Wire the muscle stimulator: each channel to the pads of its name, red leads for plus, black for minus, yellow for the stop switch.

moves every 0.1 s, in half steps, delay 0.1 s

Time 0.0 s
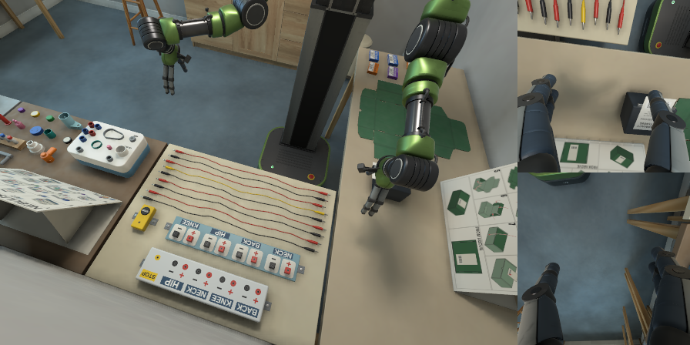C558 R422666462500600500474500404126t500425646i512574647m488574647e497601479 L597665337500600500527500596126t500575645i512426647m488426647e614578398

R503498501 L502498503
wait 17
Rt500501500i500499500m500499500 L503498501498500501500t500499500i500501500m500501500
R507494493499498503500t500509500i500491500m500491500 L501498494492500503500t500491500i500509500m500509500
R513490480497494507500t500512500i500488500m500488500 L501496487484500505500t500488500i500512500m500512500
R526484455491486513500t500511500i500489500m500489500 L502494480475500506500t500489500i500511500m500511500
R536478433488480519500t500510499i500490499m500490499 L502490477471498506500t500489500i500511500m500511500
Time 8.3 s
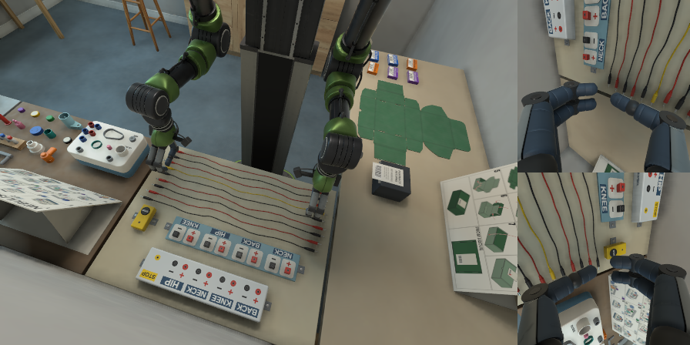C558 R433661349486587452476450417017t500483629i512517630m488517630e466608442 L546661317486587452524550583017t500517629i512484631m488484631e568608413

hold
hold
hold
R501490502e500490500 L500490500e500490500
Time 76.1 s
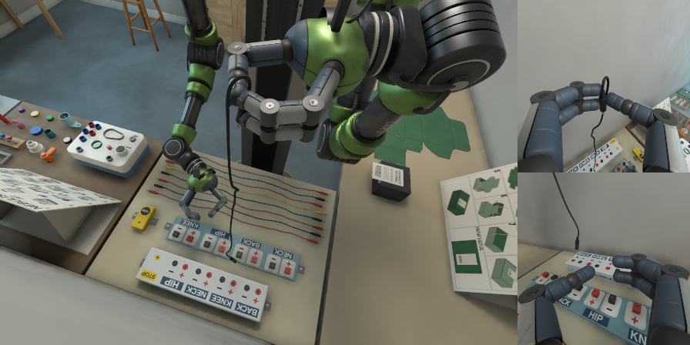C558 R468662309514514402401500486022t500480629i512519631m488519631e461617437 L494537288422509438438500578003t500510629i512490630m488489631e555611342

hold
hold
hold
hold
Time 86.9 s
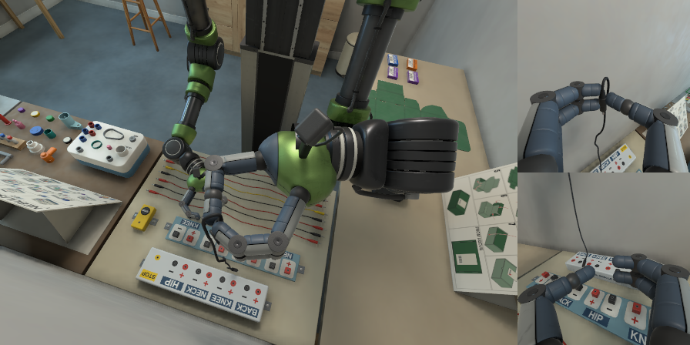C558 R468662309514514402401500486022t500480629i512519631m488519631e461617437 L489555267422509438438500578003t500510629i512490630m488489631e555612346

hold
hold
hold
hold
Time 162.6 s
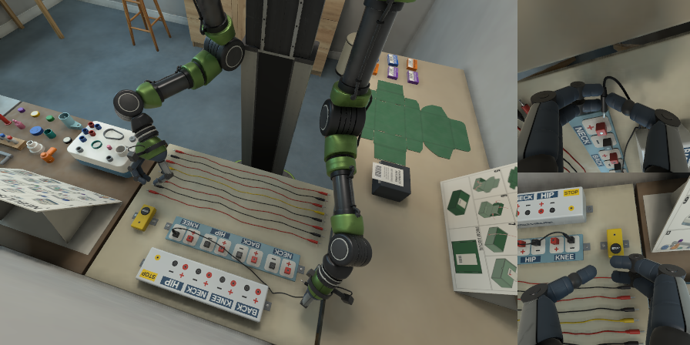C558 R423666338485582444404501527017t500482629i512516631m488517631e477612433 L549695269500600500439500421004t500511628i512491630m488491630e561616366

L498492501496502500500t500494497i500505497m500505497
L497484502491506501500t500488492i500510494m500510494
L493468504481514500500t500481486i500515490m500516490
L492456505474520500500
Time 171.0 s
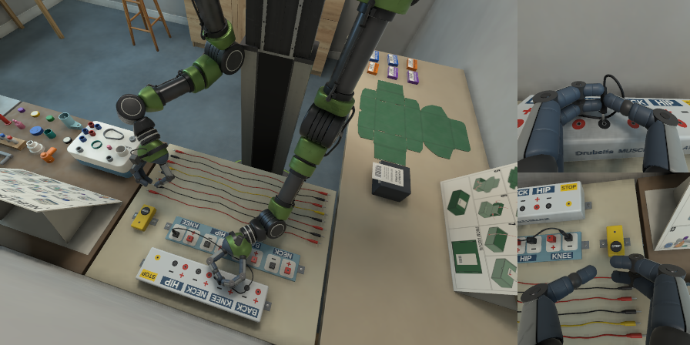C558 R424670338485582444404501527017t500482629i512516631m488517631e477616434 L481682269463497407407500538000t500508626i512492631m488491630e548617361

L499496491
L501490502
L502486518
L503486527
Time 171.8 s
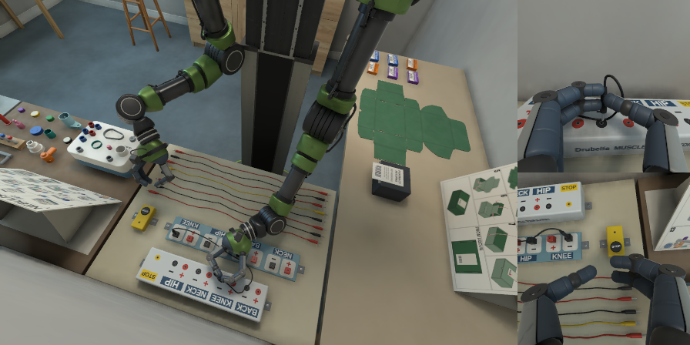C558 R423670338485582444404501527017t500482629i512516631m488517631e477616433 L481680272463497407407500537000t500509627i512492631m488491630e551619366

hold
hold
L502500503
hold
L503504501498500497500
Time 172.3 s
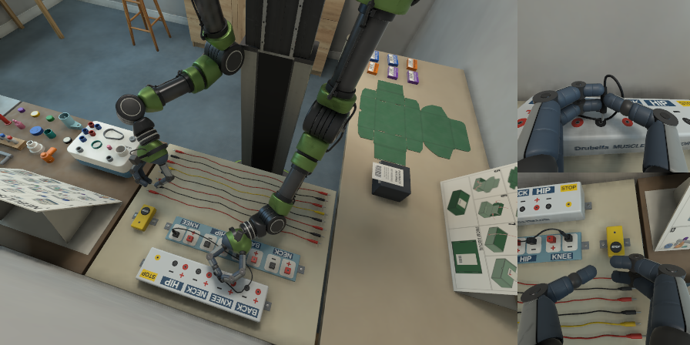C558 R423670338485582444404501527017t500482629i512516631m488517631e477616433 L481680272463497407407500537000t500509627i512492631m488491630e551619367

L501508497499500494500
L500508493
L499508494
L499508494
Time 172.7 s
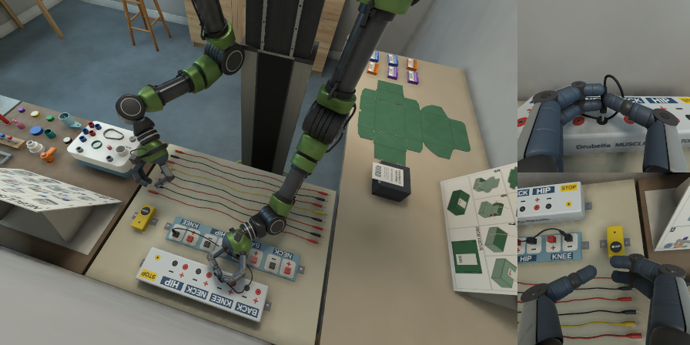C558 R423670338485582444404501527017t500482629i512516631m488517631e477616433 L481681271463497407407503537000t500509627i512492631m488491630e551619366

L500508496
L500508500
hold
L502504503
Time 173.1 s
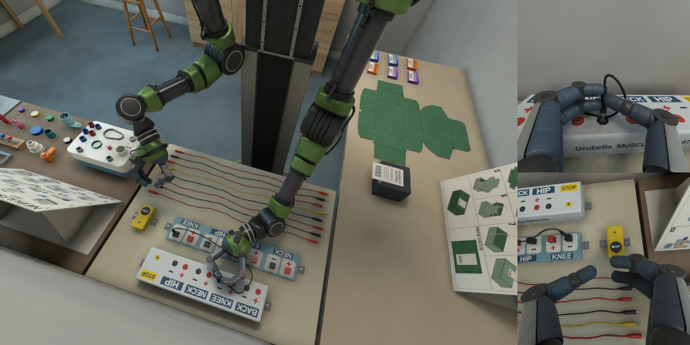C558 R423670338485582444404501527017t500482629i512516631m488517631e477616433 L481682270462497407407503537000t500509626i512492631m488491630e549618363

hold
hold
L503504505
L503504508
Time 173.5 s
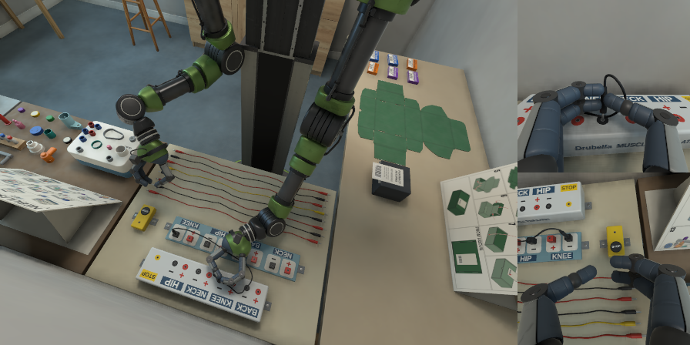C558 R423670338485582444404501527017t500482629i512516631m488517631e477616433 L481682270462497407407503538000t500509626i512492631m488491630e549618363

L505506511
L505506511
L506508510
L505510508
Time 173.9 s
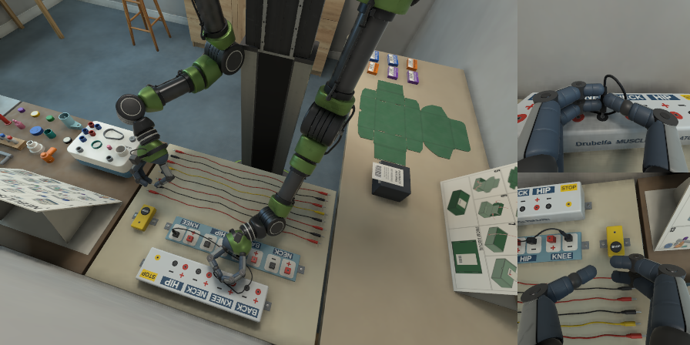C558 R423670338485582444404501527017t500482629i512516631m488517631e477616433 L481683272462497407407503537000t500508626i512492631m488491631e549618363

hold
hold
hold
L501502502
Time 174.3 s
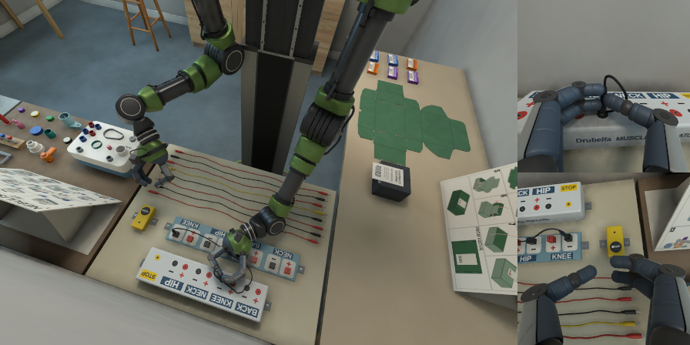C558 R423670338485582444404501527017t500482629i512516631m488517631e477616433 L481683272462497407407503537000t500508626i512492631m488491631e549618363

L498500501t500488492i500511492m500512492
Lt500500499i500500497m500501497
L498498501502502499500t500508503i500493500m500494500
L500496500505508497500t500510504i500491500m500492500
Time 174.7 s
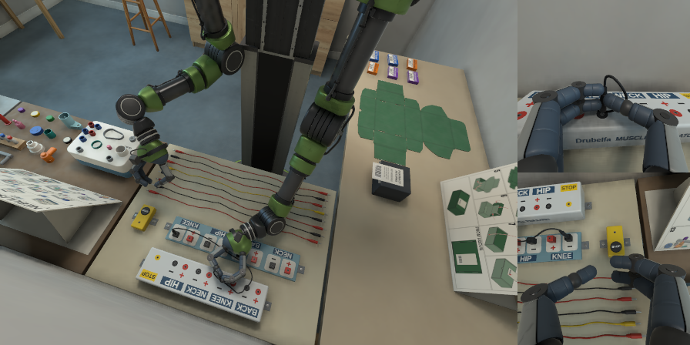C558 R423670338485582444404501527017t500482629i512516631m488517631e477616433 L481683272463497407407503537001t500508626i512491630m488490630e549618363

L501494497510516494500t500511505i500491501m500492501
L502492496512522493500t500505502i500496500m500496500
L502492499512526493500t500501500m500499500
L502494499507528496500
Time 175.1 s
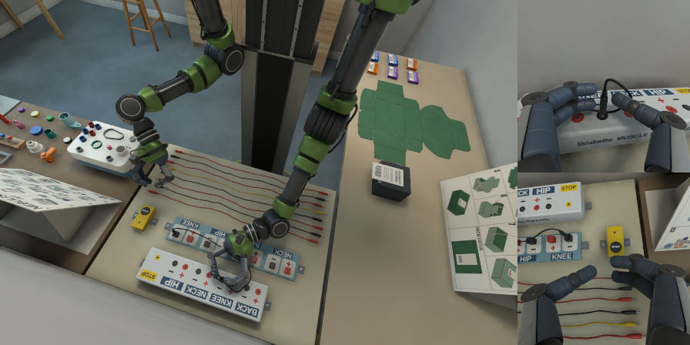C558 R423670338485582444404501527017t500482629i512516631m488517631e477616433 L481683271454504411411504546019t500519630i512483631m488483631e552619366

L502498499503530498500
L502500499502530499500
L500500500500530500500
L500498500500532500500
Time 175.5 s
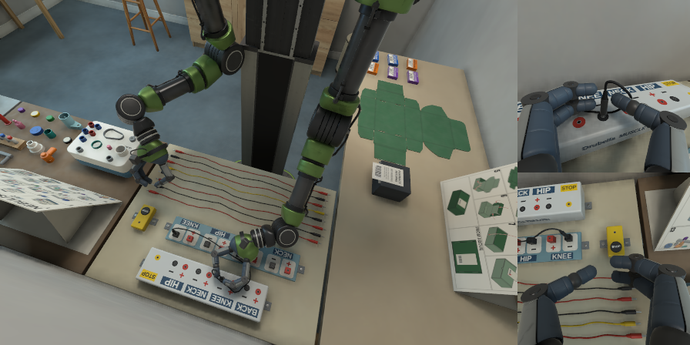C558 R423670338485582444404501527017t500482629i512516631m488517631e477616433 L481683271441507420420504559018t500518630i512483630m488483631e553618363

L500498500500530500500
L501498502500522500500
hold
hold
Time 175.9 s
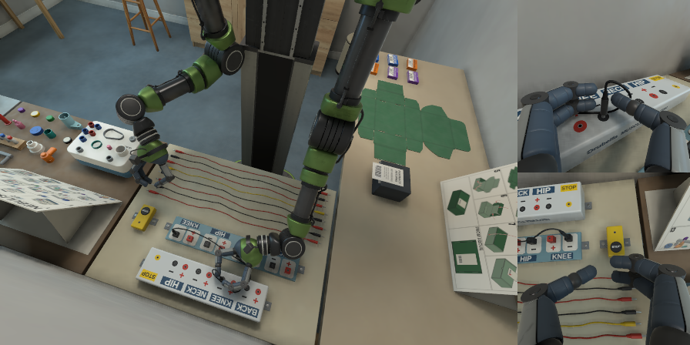C558 R423670338485582444404501527017t500482629i512516631m488517631e477616433 L480683271428507431432504573018t500518630i512483630m488483631e552616354

hold
hold
L501498502t500495500i500505500m500505500
L503498501500498500500
L503500501500486500500t500495500i500505500m500505500
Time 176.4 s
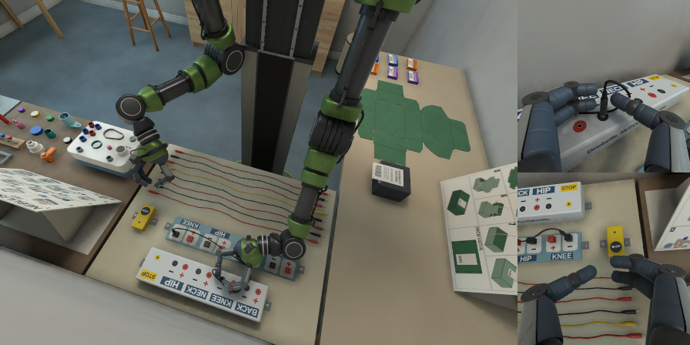C558 R423670338485582444404501527017t500482629i512516631m488517631e477616433 L480683272427507432432504573016t500517630i512484630m488484631e552616353

L501500502500472500500t500495500i500505500m500505500
L500500504500462500500t500499500i500505500m500505500
L500498504500456500500i500505500m500505500
L502498503500456500500t500495497i500503498m500504498
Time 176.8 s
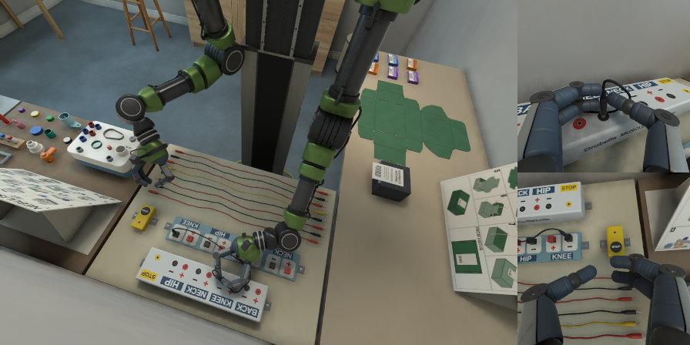C558 R423670338485582444404501527017t500482629i512516631m488517631e477616433 L481683271436507423423504564006t500512630i512490631m488489631e553618360

L502498503500460500500t500485491i500509494m500510494
L502500503500472500500t500478484i500514490m500515489
Lt500478482i500516489m500517488
hold
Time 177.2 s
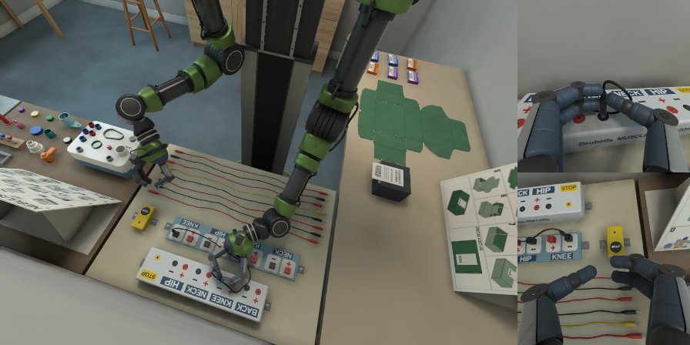C558 R423670338485582444404501527017t500482629i512516631m488517631e477616433 L481683271457507410410504543002t500510628i512491630m488490631e553619368

Lt500480484
hold
hold
L503504505
L504510507
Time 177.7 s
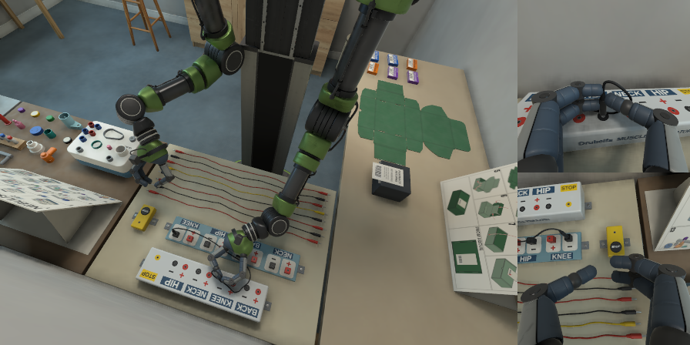C558 R423670338485582444404501527017t500482629i512516631m488517631e477616433 L481683271458507410410504542002t500509627i512491630m488490631e553619368

L504516507
L504520507
hold
L507516507
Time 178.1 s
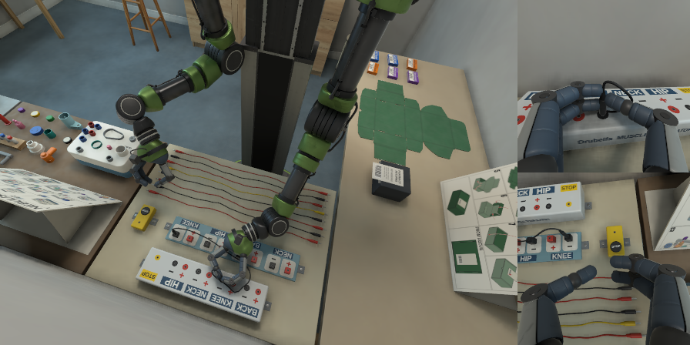C558 R423670338485582444404501527017t500482629i512516631m488517631e477616433 L481683271458506410410504542002t500509627i512491630m488490631e552619367

hold
hold
L508516509
L506520510
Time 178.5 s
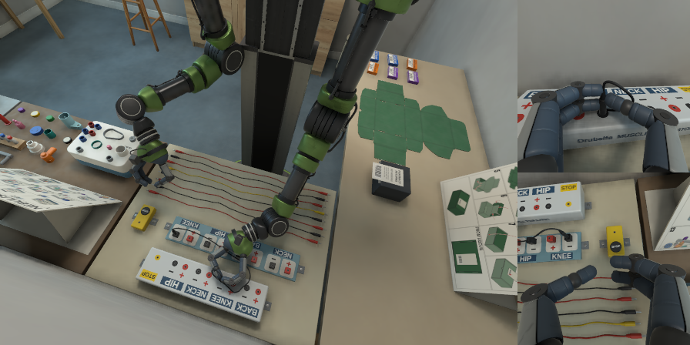C558 R423670338485582444404501527017t500482629i512516631m488517631e477616433 L481684271458506410410504542002t500509627i512491630m488490631e552619367

L508522509
L508520509
hold
hold
L507510507
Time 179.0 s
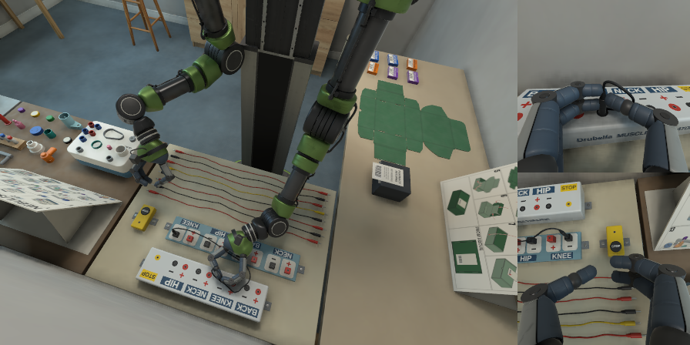C558 R423670338485581444404501527017t500482629i512516631m488517631e477616433 L481685271458506410410504542002t500509627i512491630m488490631e551619365

L506502506t500481485i500516490
L507498503t500486490i500511493m500512492
Lt500498498i500501498m500502497
Lt500507502i500493501m500495500
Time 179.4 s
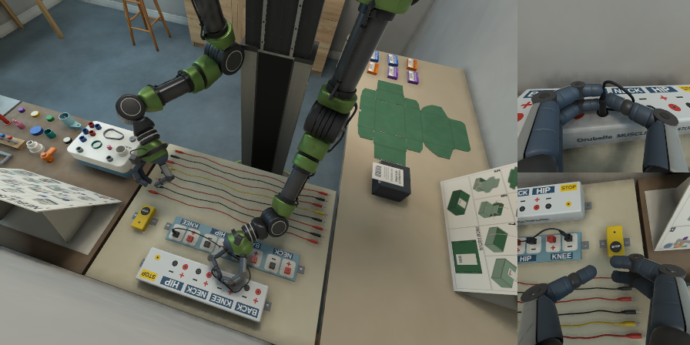C558 R423670338485582444404501527017t500482629i512516631m488517631e477616433 L481684271458507410410504542002t500509627i512491630m488490631e552619367

Lt500508502i500492501m500493500
Lt500508502i500492501m500493500
Lt500505501i500496501m500496500
Lt500501500i500499500m500499500
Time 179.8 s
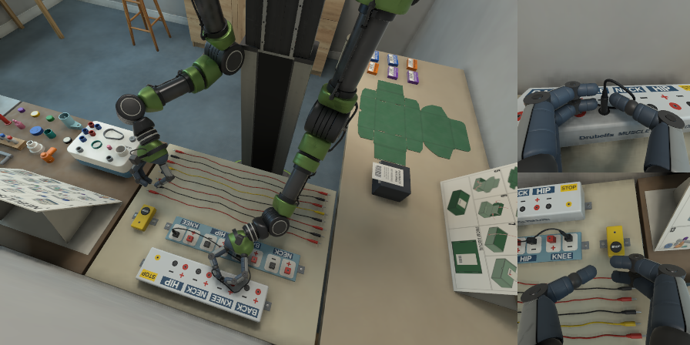C558 R423670338485582444404501527017t500482629i512516631m488517631e477616433 L482685272458507410409504542016t500517629i512484631m488484631e553619367

hold
Li500501500m500501500
L499496503
R501490502e500490500 L499488503e499490498
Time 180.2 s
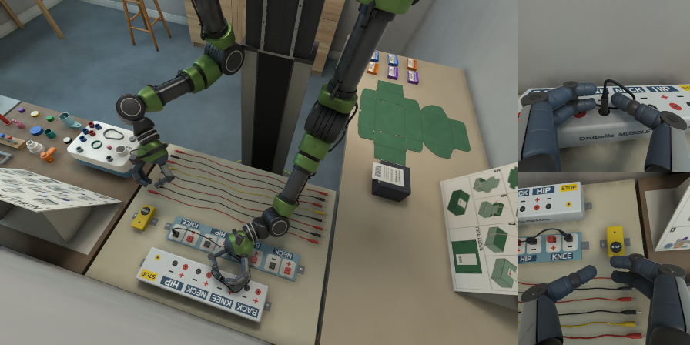C558 R423670338485582444404501527017t500482629i512516631m488517631e477616433 L482684271458507410410504542018t500518630i512483631m488483631e553619367

R501472502e500474500 L501472502e499472498
R501454502e500456500 L501452502e500456500
R501442502e500448500 L501440502e502448503
R501440502e500446500 L501438502e503446505
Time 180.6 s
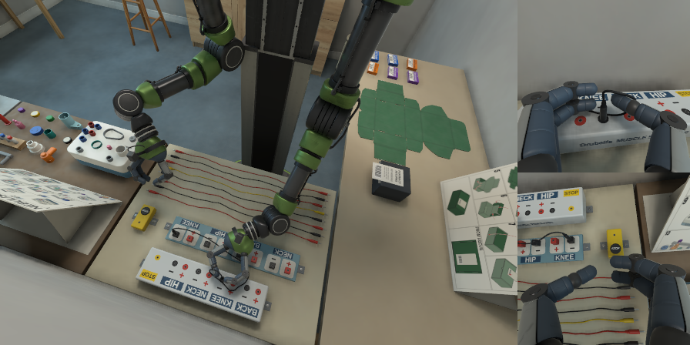C558 R423665338485582444404501527017t500482629i512516631m488517631e477613433 L482679272458507410410504543018t500518629i512483631m488483631e553616368

R501446502e500446500 L501446502e498446497
R501462502e499456498 L501462502e495454492
hold
hold
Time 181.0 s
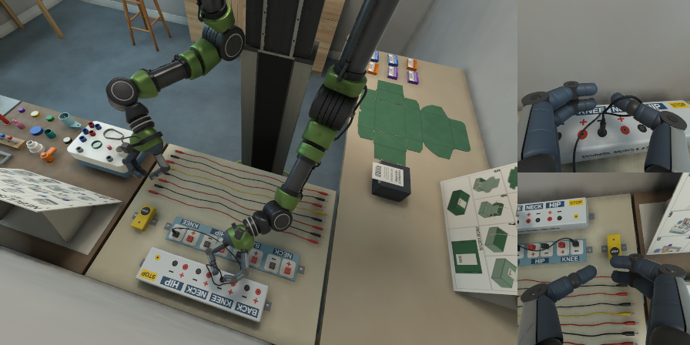C558 R423656338485582444404501527017t500482629i512516631m488517631e477603433 L482671272458507410410504542018t500518629i512483631m488483631e553606368

hold
Lt500499500
hold
L501498502
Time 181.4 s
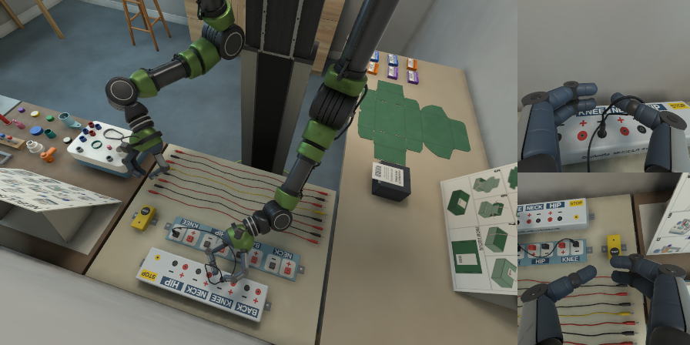C558 R423656338485582444404501527017t500482629i512516631m488517631e477602433 L482671272458507410410504542017t500517629i512483631m488483631e553605367

R502500503500498500500 L507498503
R499502503501494502500 L518498505496504498500
R498506504503488505500 L536498513493512493500
R496512505507480507500 L558498521488520489500
R496516505508474509500 L578500527487526482500
